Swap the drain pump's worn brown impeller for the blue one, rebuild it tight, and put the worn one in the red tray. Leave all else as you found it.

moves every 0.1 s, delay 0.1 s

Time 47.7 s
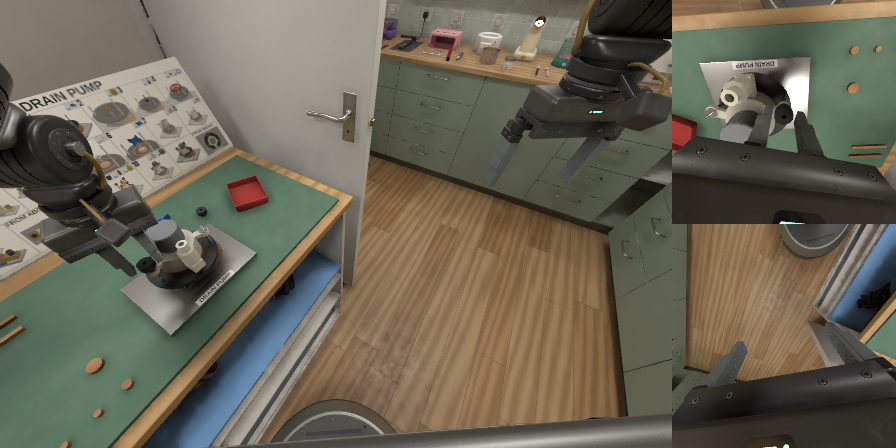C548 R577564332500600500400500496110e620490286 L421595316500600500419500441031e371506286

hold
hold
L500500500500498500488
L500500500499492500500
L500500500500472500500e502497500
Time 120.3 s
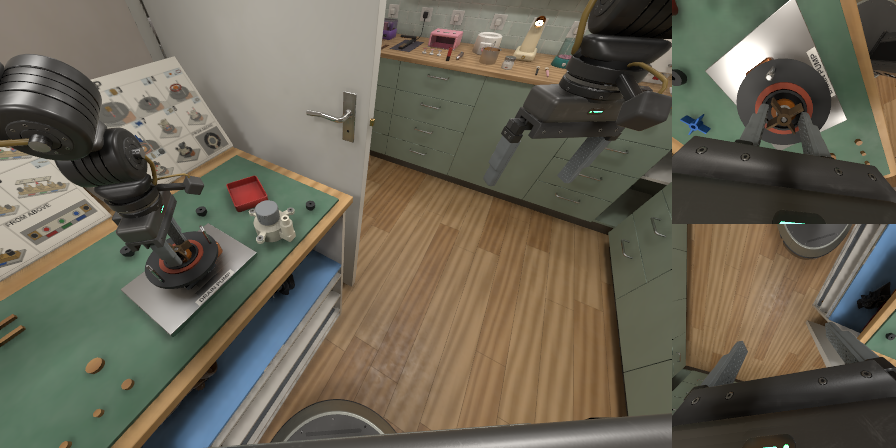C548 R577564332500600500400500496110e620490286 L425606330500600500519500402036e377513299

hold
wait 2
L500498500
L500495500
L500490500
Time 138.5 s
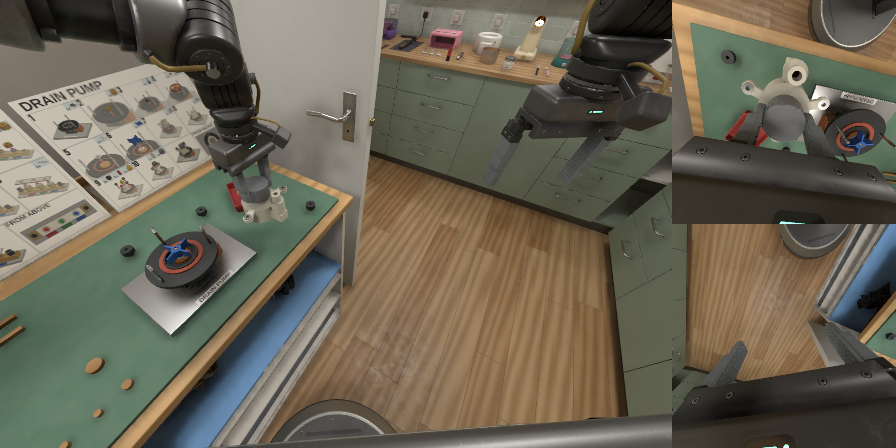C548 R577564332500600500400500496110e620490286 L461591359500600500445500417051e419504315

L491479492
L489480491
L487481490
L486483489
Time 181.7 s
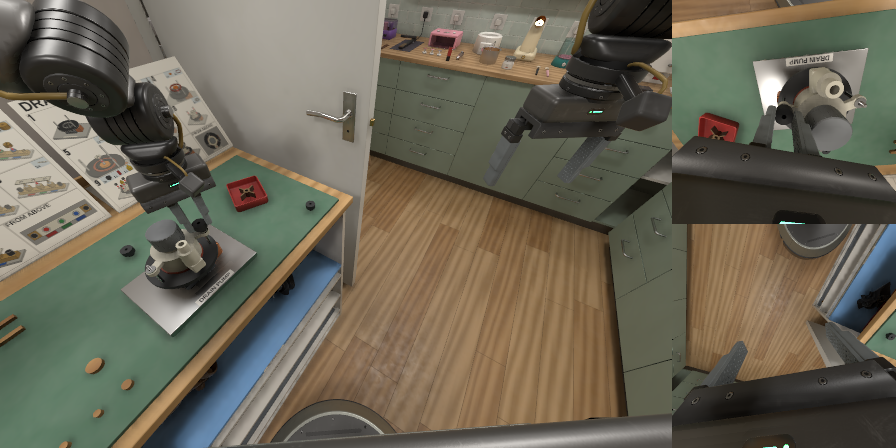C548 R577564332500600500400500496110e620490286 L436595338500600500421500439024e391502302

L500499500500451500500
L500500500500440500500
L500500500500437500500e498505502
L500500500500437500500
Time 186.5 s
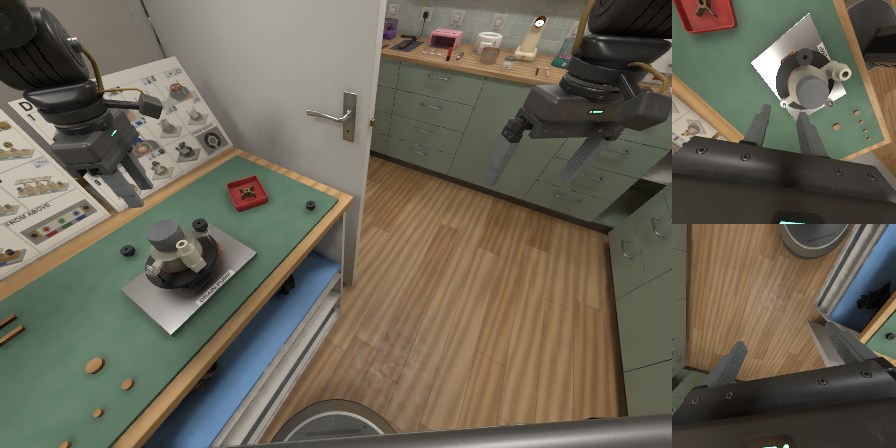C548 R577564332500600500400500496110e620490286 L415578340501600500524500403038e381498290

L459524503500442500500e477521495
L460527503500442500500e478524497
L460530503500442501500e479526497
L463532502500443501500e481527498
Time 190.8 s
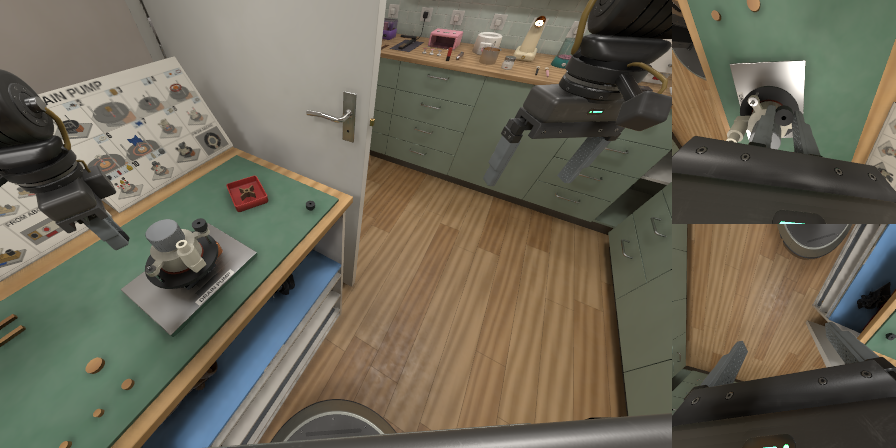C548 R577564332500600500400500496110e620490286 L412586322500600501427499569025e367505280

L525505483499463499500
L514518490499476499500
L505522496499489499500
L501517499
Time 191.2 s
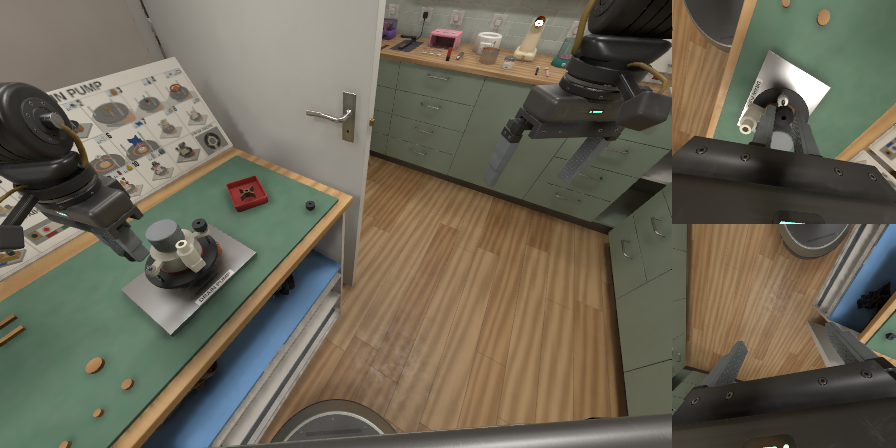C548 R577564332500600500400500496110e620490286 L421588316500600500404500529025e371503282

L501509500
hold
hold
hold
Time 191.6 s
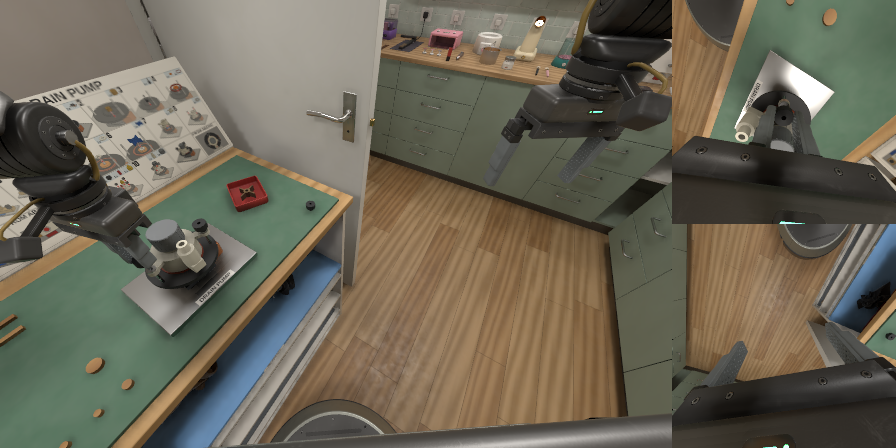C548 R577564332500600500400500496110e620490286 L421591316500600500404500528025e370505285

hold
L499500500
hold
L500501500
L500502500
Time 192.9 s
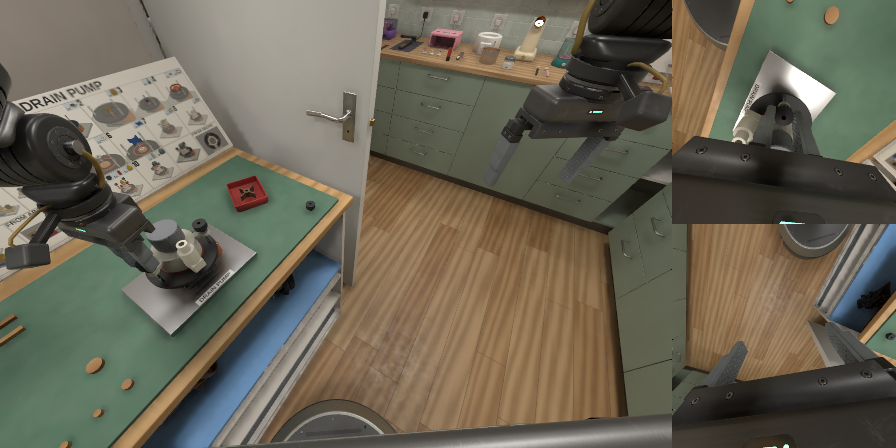C548 R577564332500600500400500496110e620490286 L421594316500600500404500528025e370507286

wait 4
L500500500501502500500
L500500500501507500500
L500500500500527500500
L500500500500549501500
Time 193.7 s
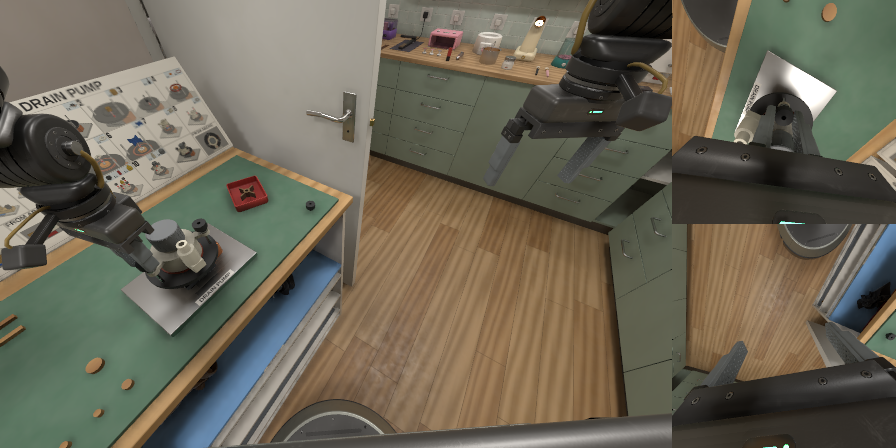C548 R577564332500600500400500496110e620490286 L421594316500600500407500536025e370507286

L500500500500561501500e501500501
L500500500500563500500
L500500500500563500500e500499500
L500500500500563500500
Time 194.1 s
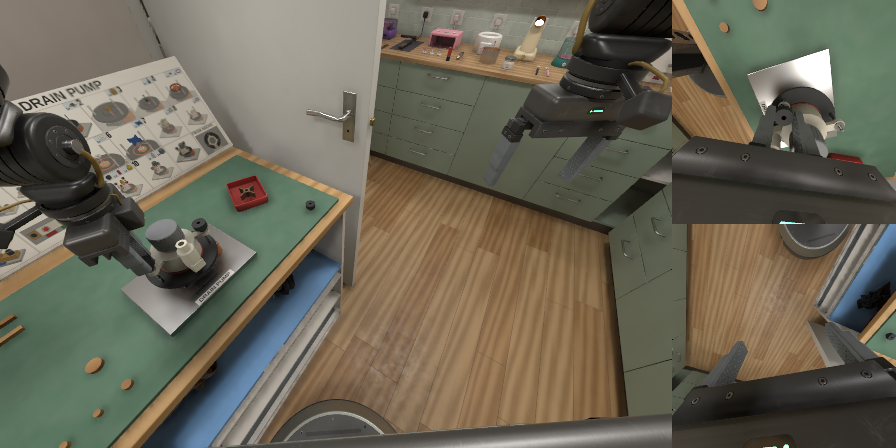C548 R577564332500600500400500496110e620490286 L421594316500600500465500594024e370508286

L500500500500563500500
L500500500500564500500e500500500
L500500500500563500500
L500500500500563500500
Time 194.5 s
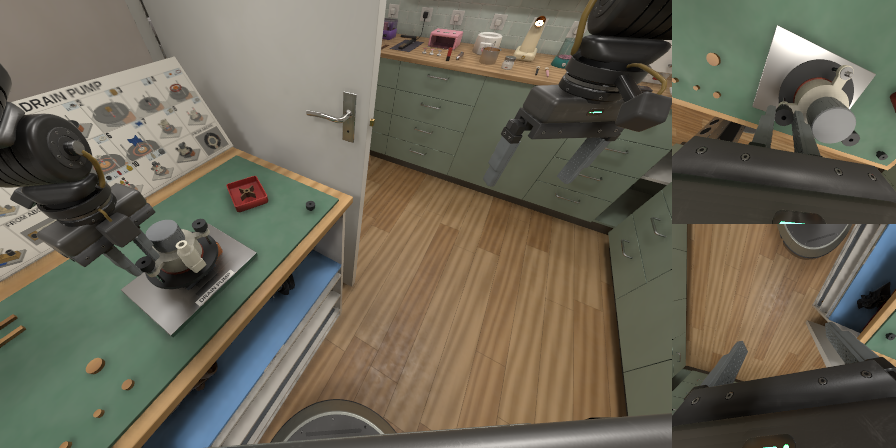C548 R577564332500600500400500496110e620490286 L421594316500600500551500586024e369508286

L500500500500563500500e500500500
L500500500500563500500
L500500500500563500500
L500500499500563500500e500501500
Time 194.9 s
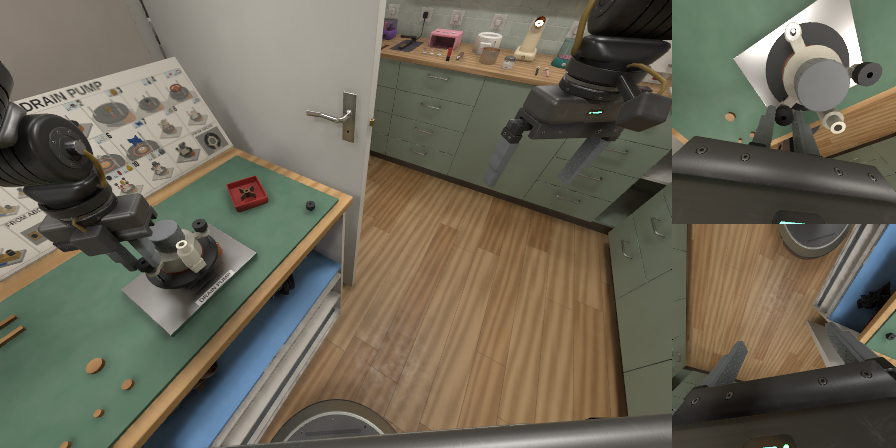C548 R577564332500600500400500496110e620490286 L421594316500600500599500514024e369508286

L500500499500563500500
L500500499500564500500
L500500499500564500500e500500500
L500500499500564500500
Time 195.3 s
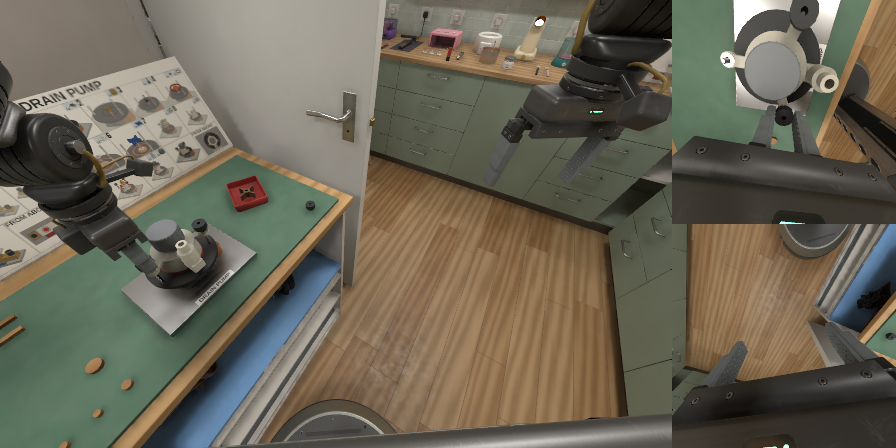C548 R577564332500600500400500496110e620490286 L421594316500600500573500431024e369509287

L500500499500564500500
L500500499500563500500e500500500
L499500499500564500500
L499500499500563500500
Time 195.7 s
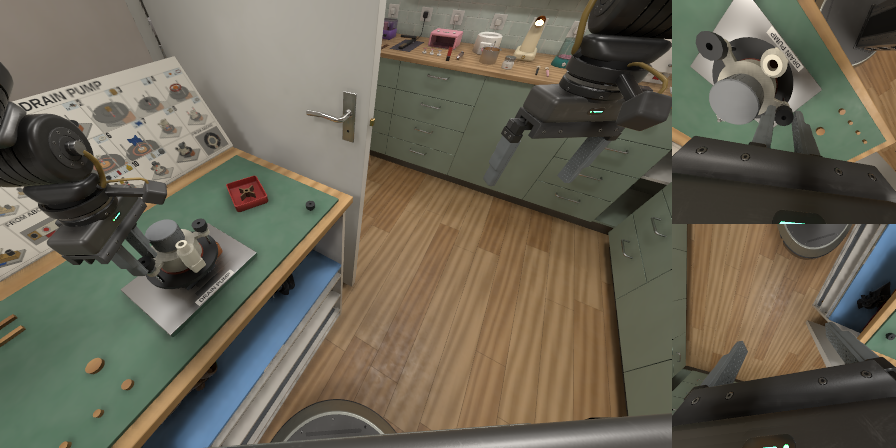C548 R577564332500600500400500496110e620490286 L421594316500600500491500400024e369509287

L499500499500563500500e499500499
L499500500500559500500
L499500500500539500500
hold
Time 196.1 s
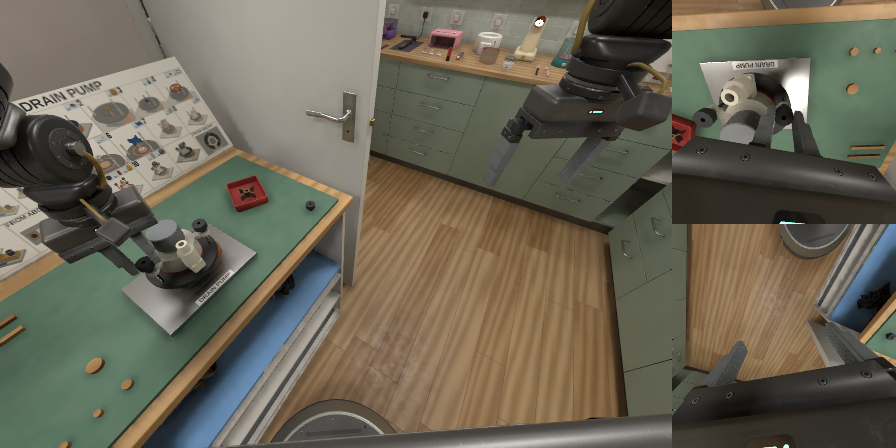C548 R577564332500600500400500496110e620490286 L421594316500600500420500441024e369509287

L500500500500503500500
hold
hold
L500500500500498500510
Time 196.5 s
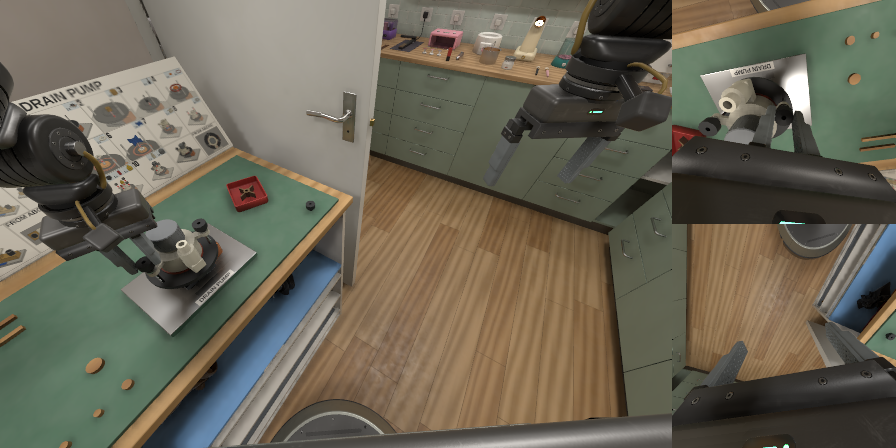C548 R577564332500600500400500496110e620490286 L421594316500600500416500446024e369510287

L500500500500492500507
L500500500500472500500
L500500500500451500500e500498499
L500500500500440500500
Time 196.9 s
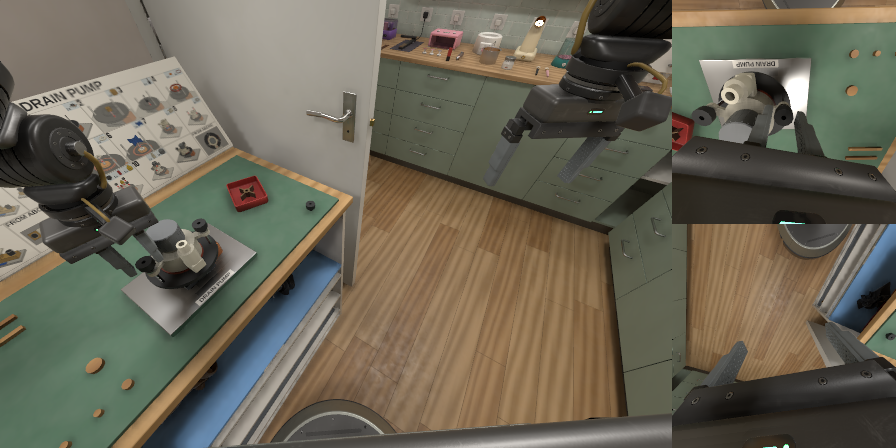C548 R577564332500600500400500496110e620490286 L421595316500600500433500426031e369510287

L500499500501437500500e500497498
L500500500500436500500
L499500500500436500500e500498498
L499500500500437500500
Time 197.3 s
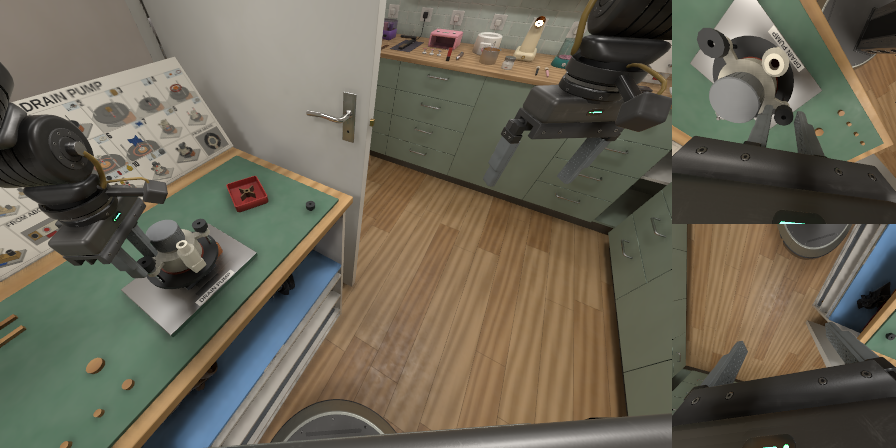C548 R577564332500600500400500496110e620490286 L421595316500600500516500401031e369509287

L500500500500437500500
L500500500500436500500e500498499
L500500500500437500500
L500500500500437500500
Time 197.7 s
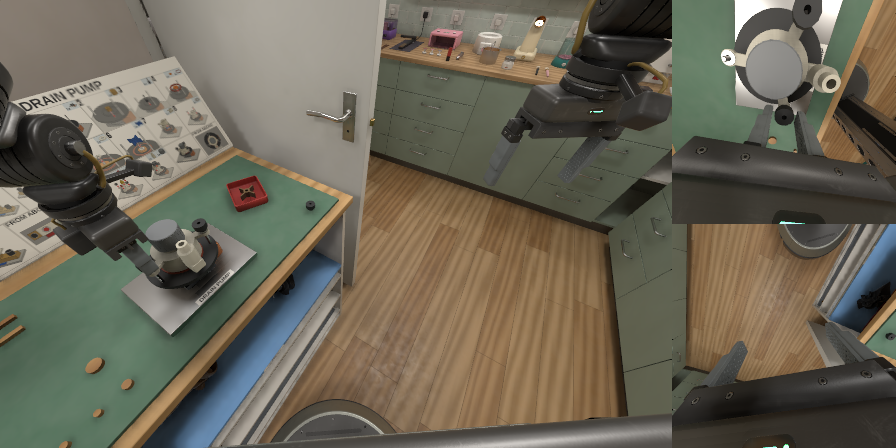C548 R577564332500600500400500496110e620490286 L421595316500600500587500451031e369509287

L500500499500437500500e501499500
L500500500500436500500
L500499500500437500500
L500500500500437500500e502498499
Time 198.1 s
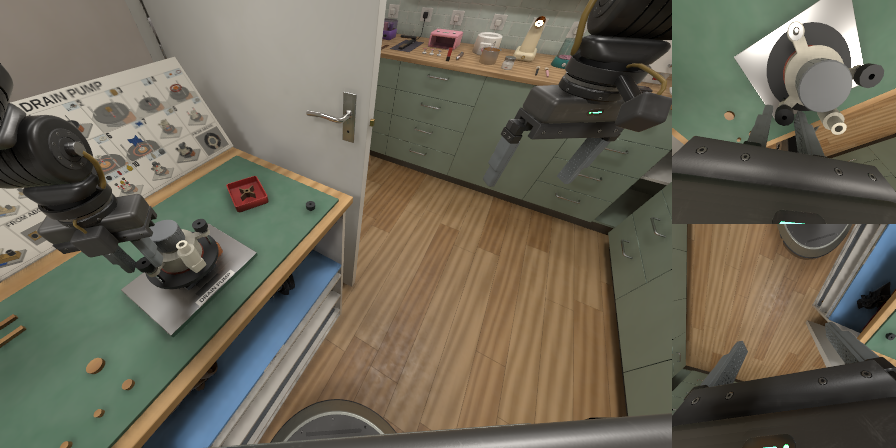C548 R577564332500600500400500496110e620490286 L421595316500600500593500537031e369509286

L500500500500437501500
L500500500500437500500
L501500499500436500500e500499500
L500500499500437500500
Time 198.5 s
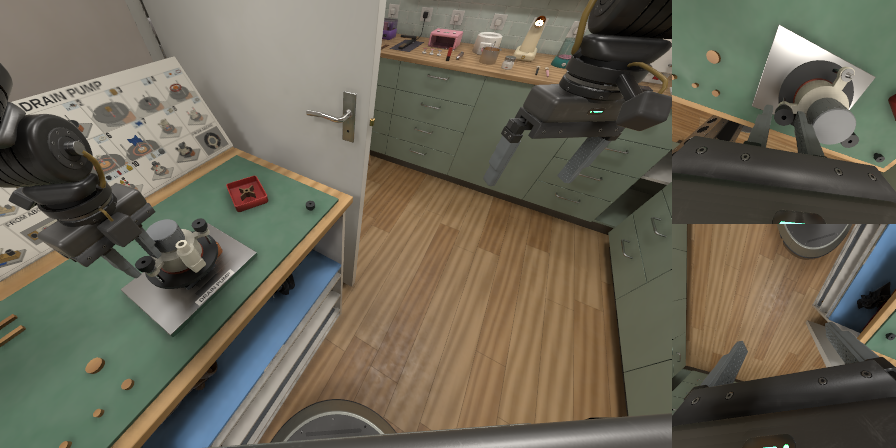C548 R577564332500600500400500496110e620490286 L421594316500600500528500596031e369508286

L500500500500437500500
L500500500500437500500e501499500
L500500500500437500500
L500500500500436500500e501497499
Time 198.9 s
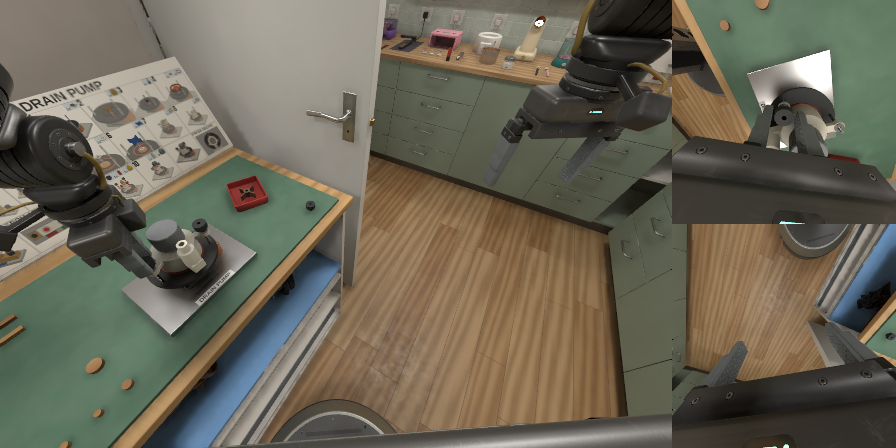C548 R577564332500600500400500496110e620490286 L421595316500600500443500582031e370508286

L500500500500440500500
L500500500500461500500
hold
hold
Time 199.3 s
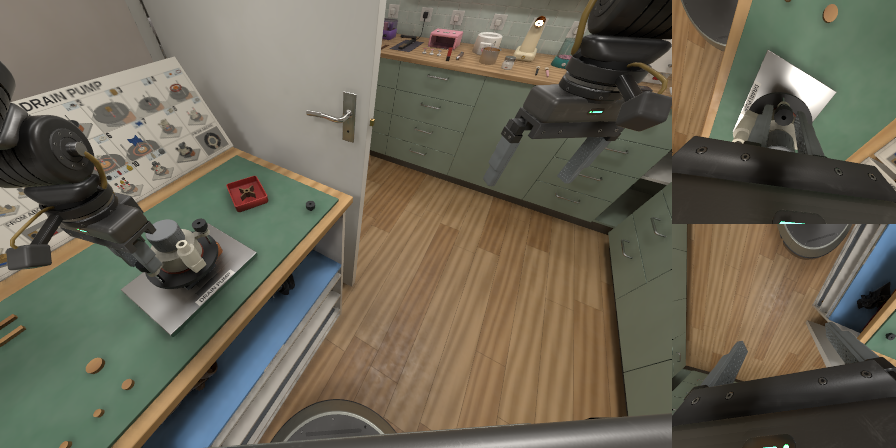C548 R577564332500600500400500496110e620490286 L421595316500600500404500528031e370507286

hold
L500499500500502500488
L500499500500507500500
L500500500500528500500
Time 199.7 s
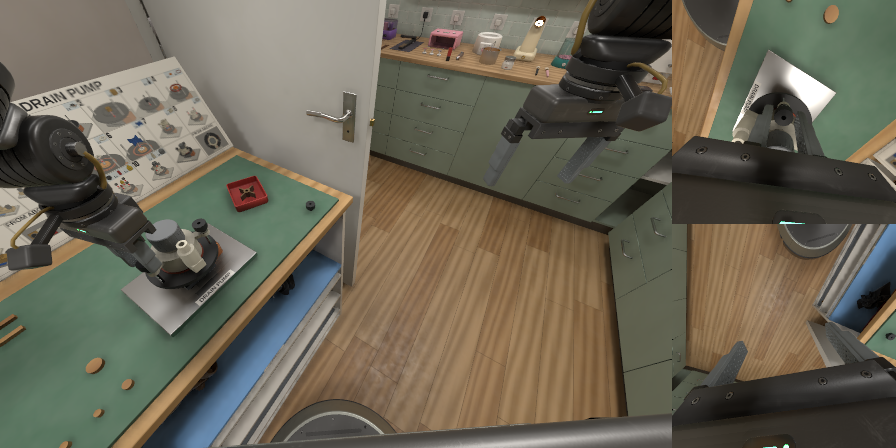C548 R577564332500600500400500496110e620490286 L421595316500600500405500530026e370507286

L500500500500549500500e500499499
L500500500500560500500
L500500500500563500494
L500500500500564500500e499501500
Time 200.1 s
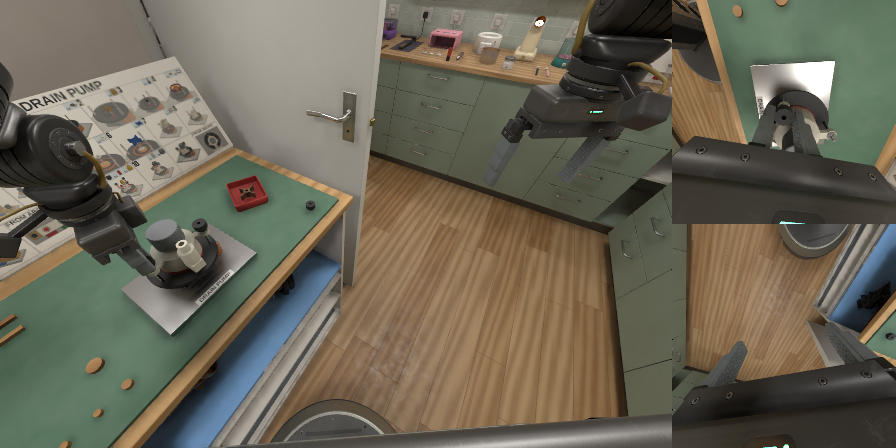C548 R577564332500600500400500496110e620490286 L421594316500600500444500583025e370507286

L500500500500564500500
L500500500500564500500e500499500
L500500500500563500500
L500500500500563500500
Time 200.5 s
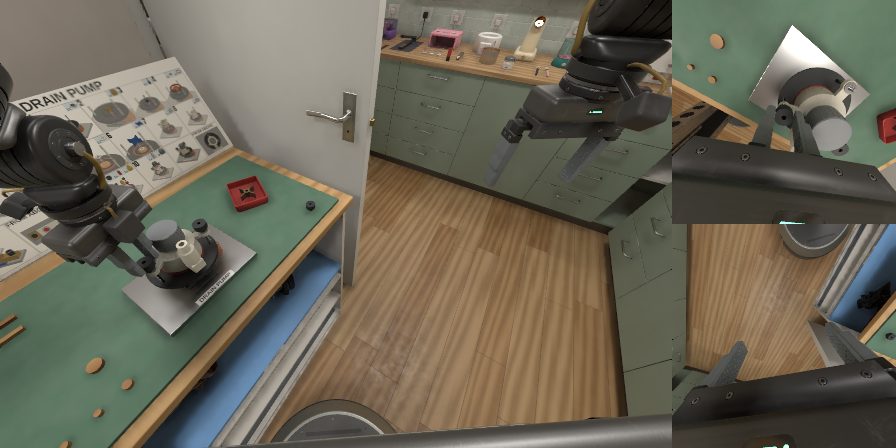C548 R577564332500600500400500496110e620490286 L421595316500600500531500595025e370508286

L500500499500563500500e500501500
L500500499500564500500
L500500499500563500500
L500500499500563500500e501500500
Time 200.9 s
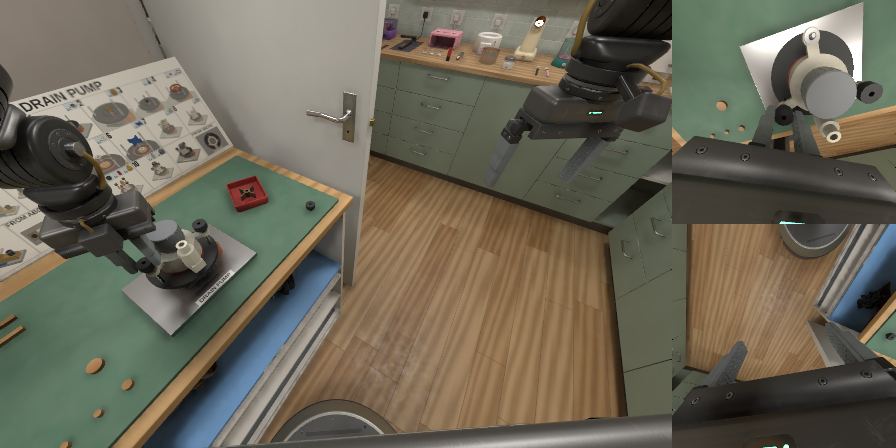C548 R577564332500600500400500496110e620490286 L421595316500600500594500535025e369509286

L500500499500564500500
L500500499500563501500
L500500499500563500500e501501501
L500500499500563500500
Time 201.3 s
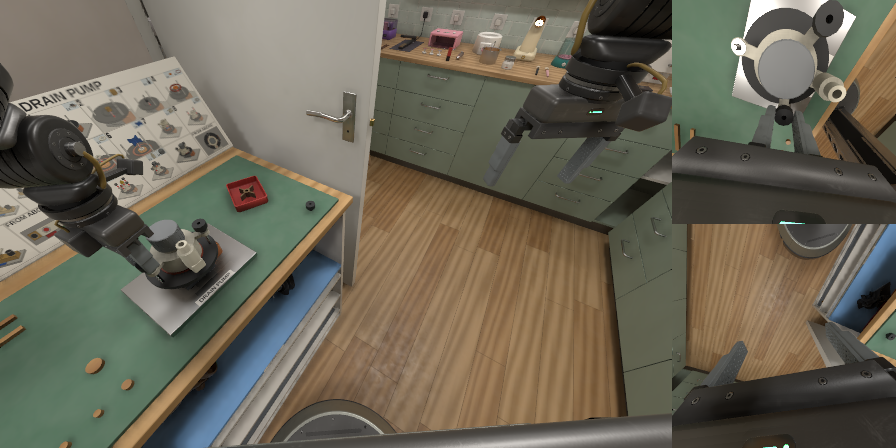C548 R577564332500600500400500496110e620490286 L421595316500600500586500449025e369509287

L500500499500564500500e500500500
L500500500500564500500
L500500500500563500500e500500500
L499500500500563500500
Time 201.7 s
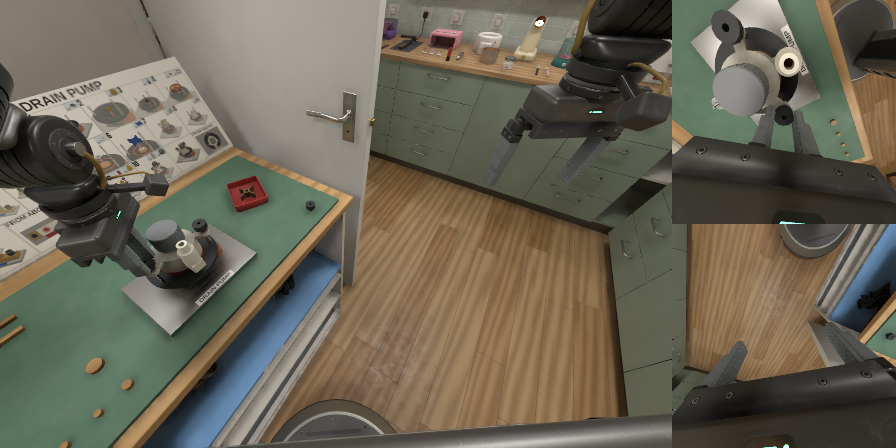C548 R577564332500600500400500496110e620490286 L421595316500600500513500401025e369509287

L499500500500563500500
L499500500500563500500e500500500
L500500500500559500500
L500500500500539500500
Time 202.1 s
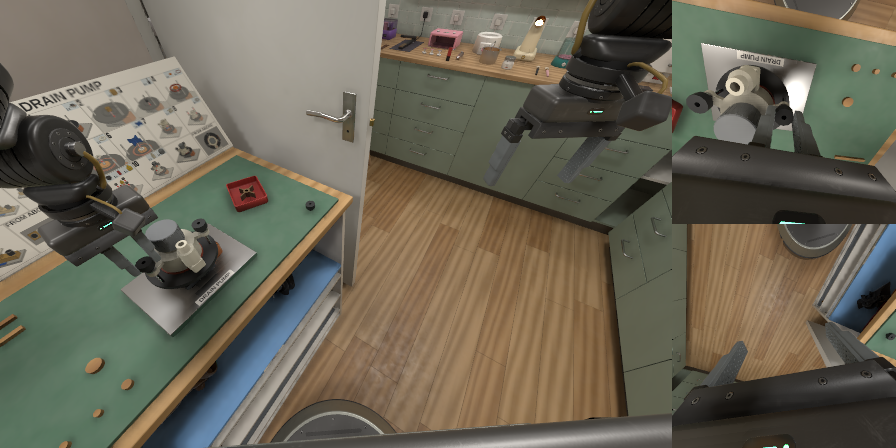C548 R577564332500600500400500496110e620490286 L421595316500600500431500427025e369510287

L500500500500516500500
hold
hold
L500500500500498500510
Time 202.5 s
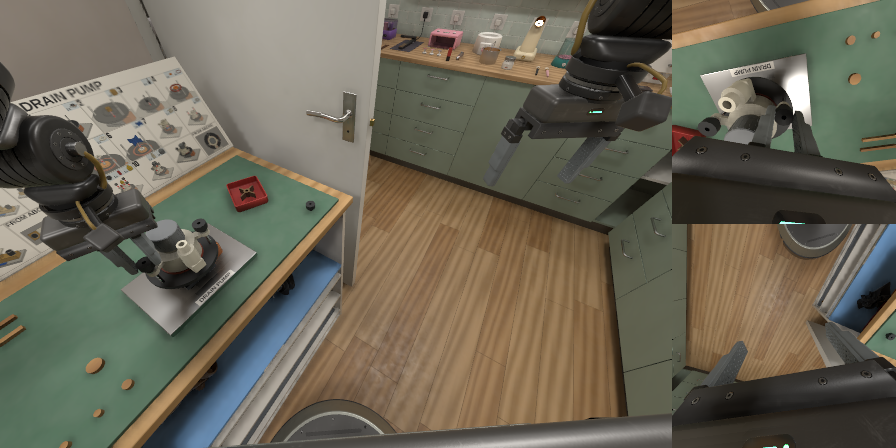C548 R577564332500600500400500496110e620490286 L421595316500600500416500446025e369510287

L500500500500492500506
L500500500500472500500
L500500500500451500500e501498499
L500500500500440500500
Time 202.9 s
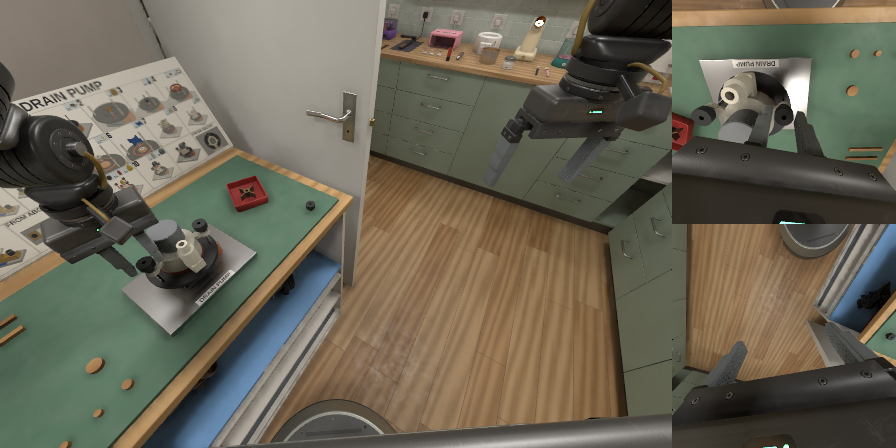C548 R577564332500600500400500496110e620490286 L421595316500600500433500426031e369510287

L500500500500436500500
L500500499500436500500e500498499
L500500500500437500500
L500499500500437500500
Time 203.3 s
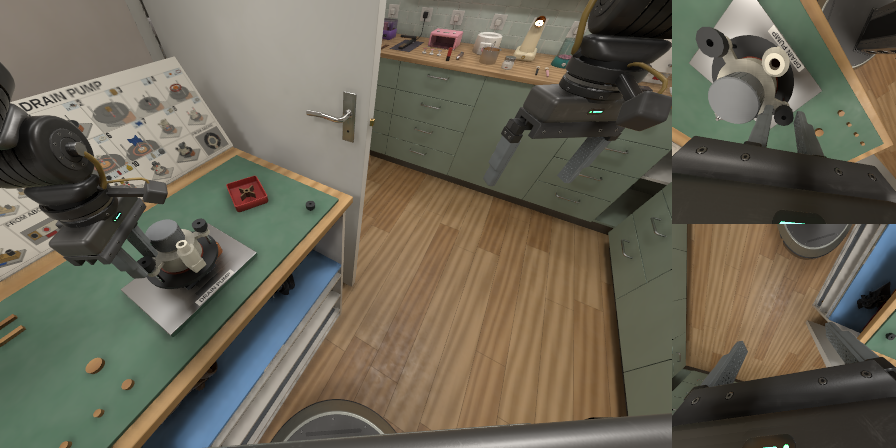C548 R577564332500600500400500496110e620490286 L421595316500600500516500401031e369510287

L500500500500437500500e501498499
L499500500500437500500
L500500499500437500500
L500499499500436500500e501498499
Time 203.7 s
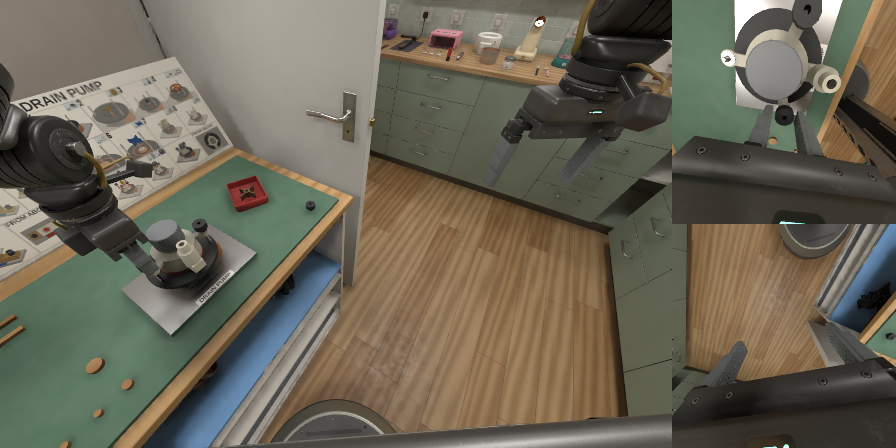C548 R577564332500600500400500496110e620490286 L421595316500600500587500451031e369509287

L500499500500436501500
L500499501500436500500
L501500500500437500500e501499499
L500500500500437500500
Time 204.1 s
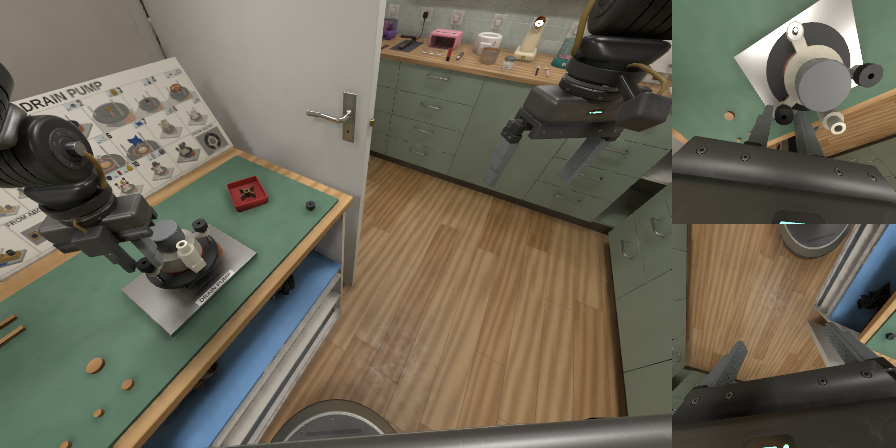C548 R577564332500600500400500496110e620490286 L421595316500600500593500538031e369509287

L500500500500437500500
L500500500500437500500e500498500
L500500500500437500500
L500499500500437500500
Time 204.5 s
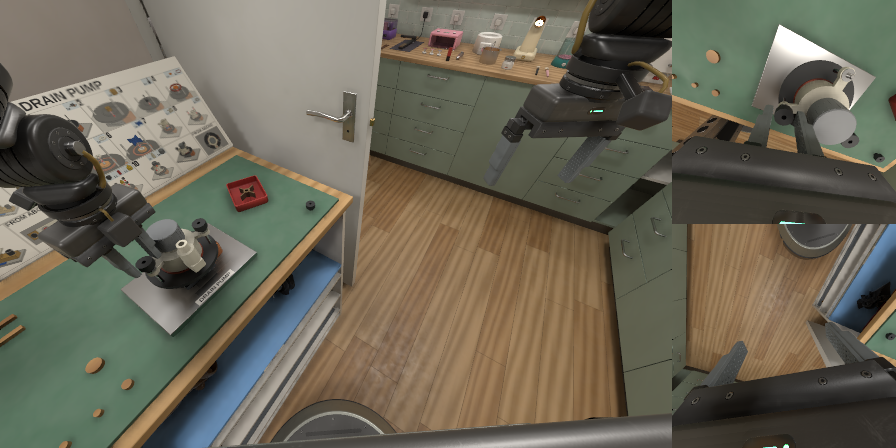C548 R577564332500600500400500496110e620490286 L421595316500600500529500596031e370508286

L500500499500436500500e501499499
L500500499500437500500
L500500500500438500500
L500500500500437500500e500498500
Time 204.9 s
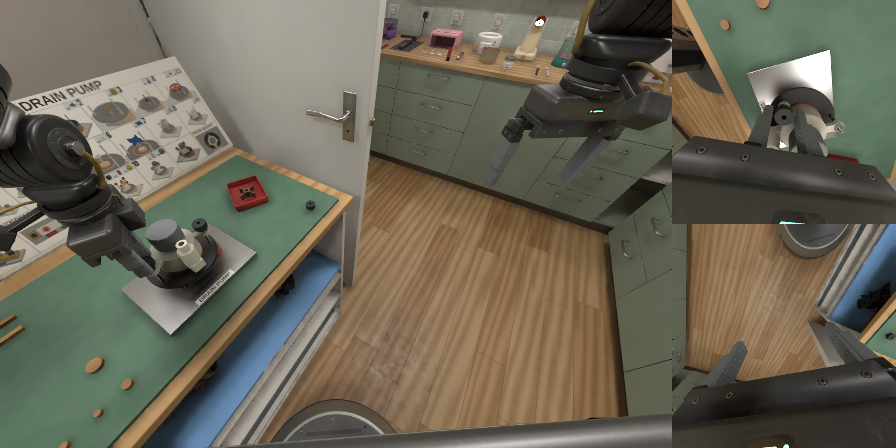C548 R577564332500600500400500496110e620490286 L421594316500600500443500582031e370507286

L500500500500440500500
L500499500500461500500
L500500500500485499500
hold
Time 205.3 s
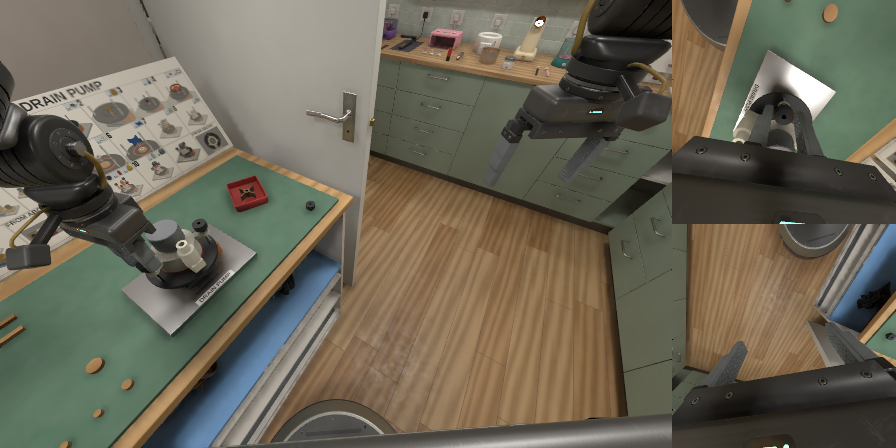C548 R577564332500600500400500496110e620490286 L421594316500600500404500528031e370507286

hold
hold
L500499500500502501488
L500499500500508501500
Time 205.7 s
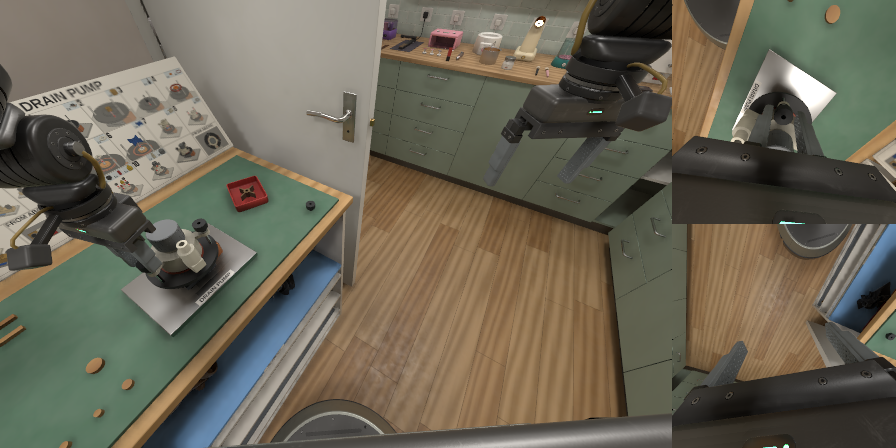C548 R577564332500600500400500496110e620490286 L421595316500600500404500528031e370508286

L500500500500528500500e501498499
L500500500500549500500
L500500500500561500500
L500500500500563500500e500501500
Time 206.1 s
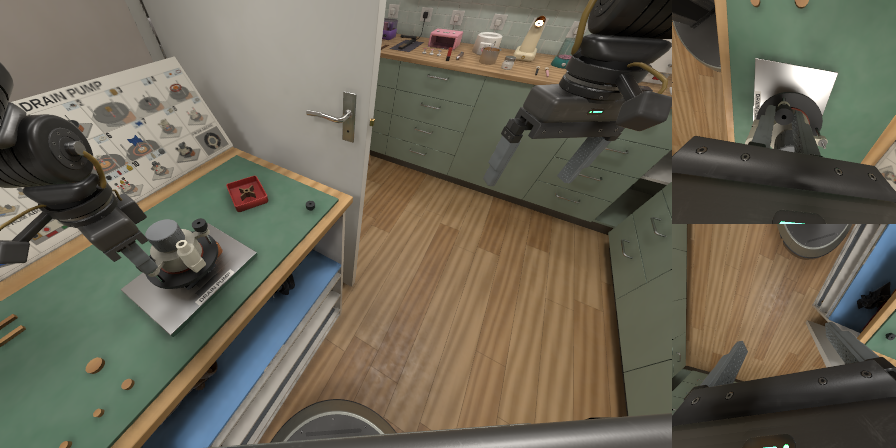C548 R577564332500600500400500496110e620490286 L421594316500600500427500569025e370507286

L500500500500564500500
L500500500500563500500
L500500500500563500500e500500501
L500500500500563500500
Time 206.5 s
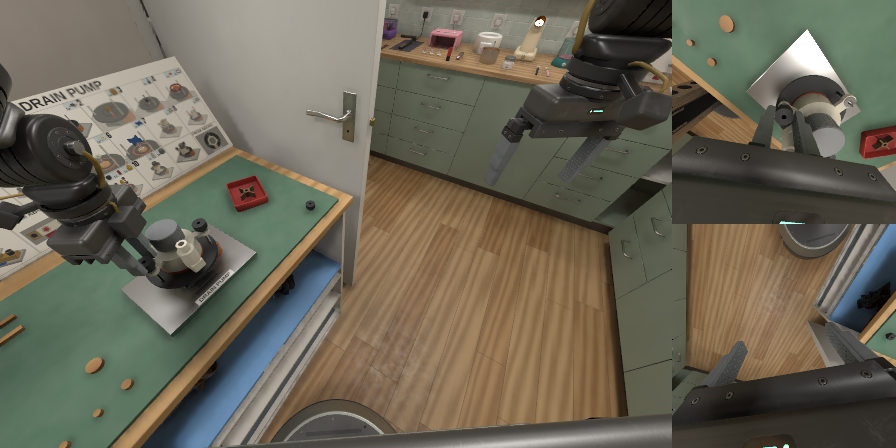C548 R577564332500600500400500496110e620490286 L421594316500600500509500600025e369508286

L500500500500563500500
L500500500500564500500e500500500
L500500500500564500500
L500500500500564500500
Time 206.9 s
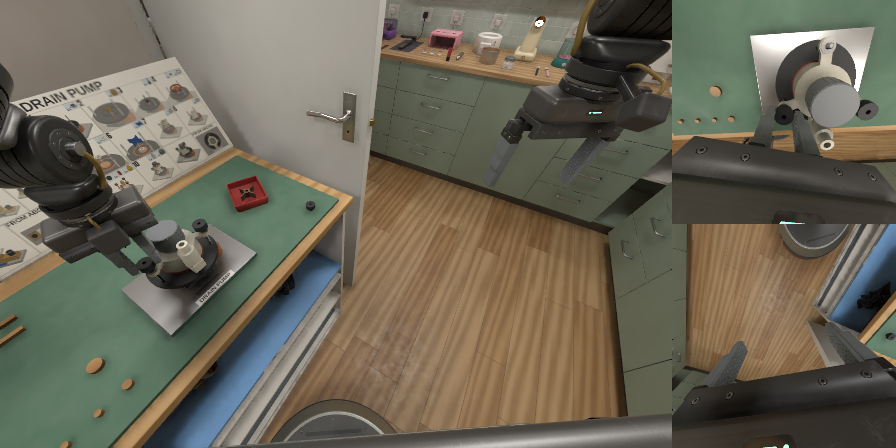C548 R577564332500600500400500496110e620490286 L421595316500600500584500555025e369509286

L500500500500563500500e500500500
L500500500500563500500
L500500500500563500500
L500500500500564500500e500501500
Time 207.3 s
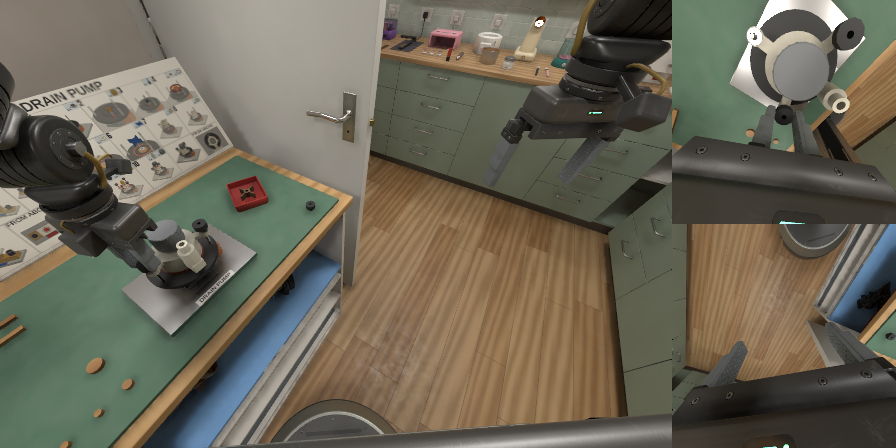C548 R577564332500600500400500496110e620490286 L421595316500600500595500469025e369509287

L500500500500563500500
L500500500500564500500
L500500500500563500500e500500500
L500500500500563500500
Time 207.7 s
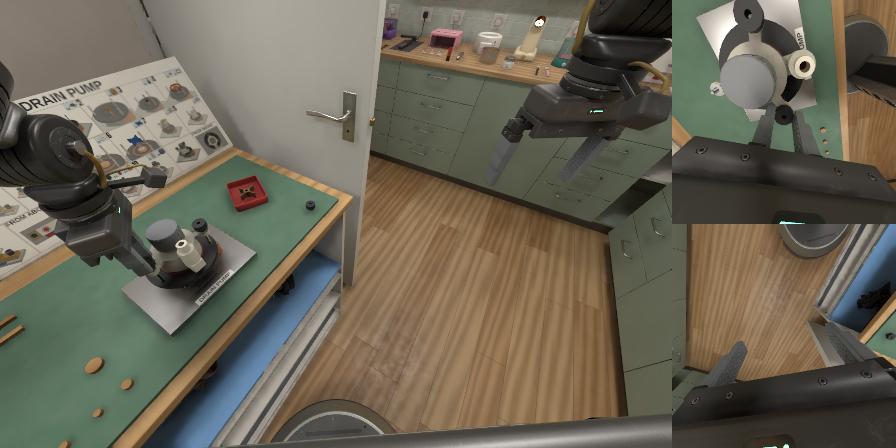C548 R577564332500600500400500496110e620490286 L421595316500600500535500406025e369509287

L500500500500564500500
L500500500500563500500e499500500
L500500500500563500500
L500500500500559500500
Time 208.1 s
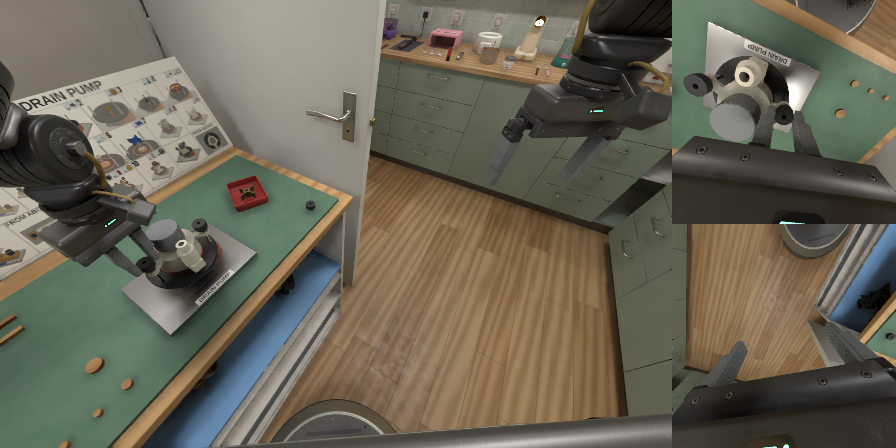C548 R577564332500600500400500496110e620490286 L421595316500600500448500414025e369510287

L500500500500538500500e499500499
L500500500500515500500
hold
hold
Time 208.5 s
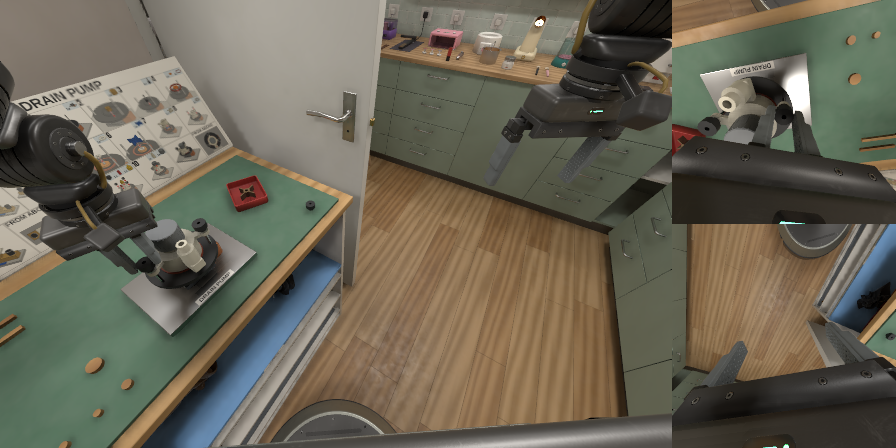C548 R577564332500600500400500496110e620490286 L421595316500600500416500446025e369509287

L500500500500498500510
L500500500500492500506
L500500500500472500500
L500500500500451500500e500499500
